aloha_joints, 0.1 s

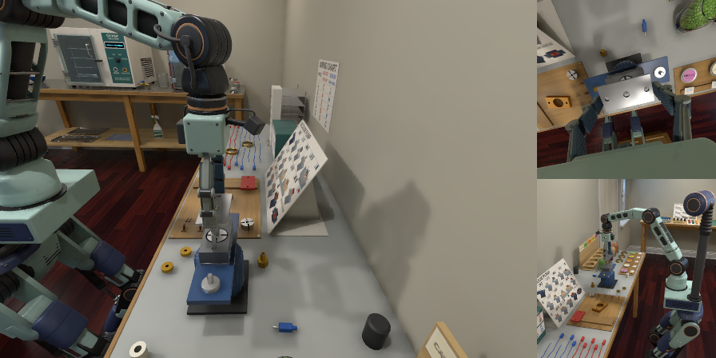R joints 16 30 -5 76 3 75 -21, 552 -183 237, -1 0 -100, -1 -100 0, 105. Torso joints 336. Base. Camera 631 -600 514, 6 88 -47, 100 -5 3
[0.280, 0.522, -0.087, 1.326, 0.044, 1.301, -0.361, 0.76, 0.336, 0.000, 0.000, 0.000]

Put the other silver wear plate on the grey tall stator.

[0.280, 0.523, -0.088, 1.343, 0.042, 1.280, -0.361, 0.72, 0.336, 0.000, 0.000, 0.000]
